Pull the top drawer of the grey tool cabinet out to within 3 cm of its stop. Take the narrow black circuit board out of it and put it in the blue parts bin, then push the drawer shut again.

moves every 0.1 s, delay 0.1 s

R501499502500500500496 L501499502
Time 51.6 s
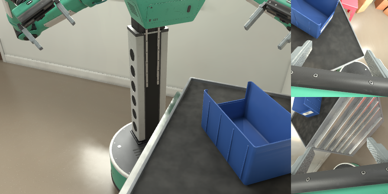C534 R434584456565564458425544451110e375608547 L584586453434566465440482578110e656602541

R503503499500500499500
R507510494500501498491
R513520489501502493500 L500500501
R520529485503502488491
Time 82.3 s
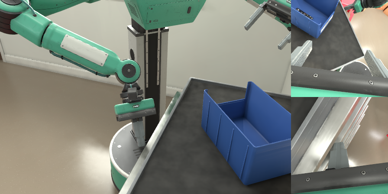C534 R495651409517582445405500470000e403565458 L584586453434566465440482578110e656603540

hold
hold
R492497504
R482494508500500500530e486496511
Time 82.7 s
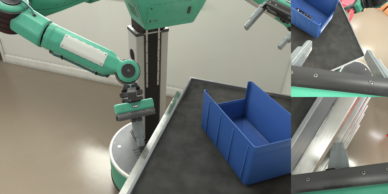C534 R495651410517582445405500470000e402565459 L584586453434566465440482578110e656603540

R470487513e472492522
R461480517500500500540e463492532
R457474518500500500540e458494541
R461471516500500500540
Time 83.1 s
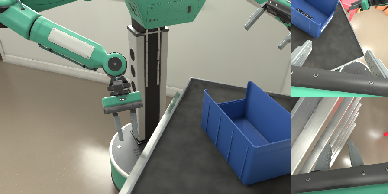C534 R481645415517582445405500470052e387562473 L584586453434566465440482578110e656602541

R470476512500500500538
R480484509
R491491505
hold
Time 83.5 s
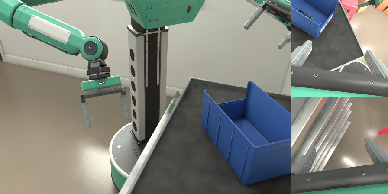C534 R470636420518582446405500470100e378562485 L584586453434566465440482578110e656602541

hold
hold
hold
hold
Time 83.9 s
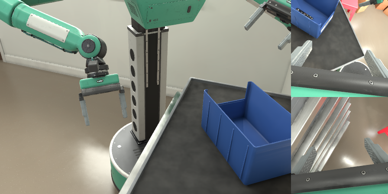C534 R470636420517582446405500470100e378562485 L584586453434566465440482578110e656602541

R500499501
hold
hold
hold
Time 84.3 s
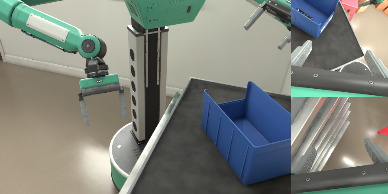C534 R470636420517582446405500470100e378562485 L584586453434566465440482578110e656602541

hold
hold
hold
hold
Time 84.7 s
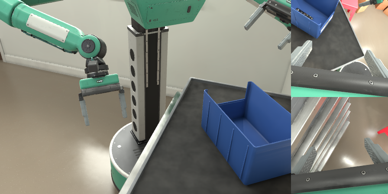C534 R470636420517582446405500470100e378562485 L584586453434566465440482578110e656602541

done
